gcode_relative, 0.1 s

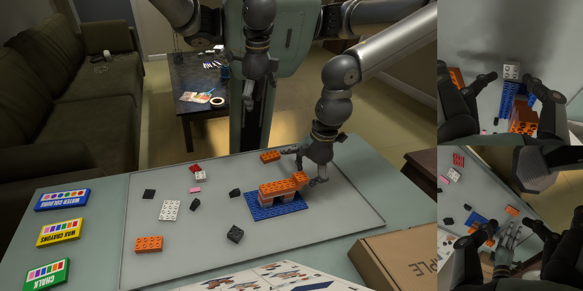R 347 -78 224, -3 3 -100, -84 54 5, 43, tips 0 -31 144, 23 102 129, 0 29 146, -23 99 132. L 487 71 48, -5 -2 -100, 95 30 -5, 44, tips 0 31 145, 23 -102 130, 0 -30 146, -23 -100 131. Base. Camera 937 -195 560, -76 1 -65, 4 100 -3

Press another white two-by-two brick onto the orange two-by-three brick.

T1 G91 G1 X0.0 Y0.0 Z0.0 A0.0 B0.0 C0.0 S42.4
T2 G91 G1 X0.0 Y0.4 Z-5.1 A0.0 B0.0 C0.0 S37.2
T2 M100 (thumb) 0.0 -3.0 0.0
T2 M100 (middle) 0.0 3.3 0.1
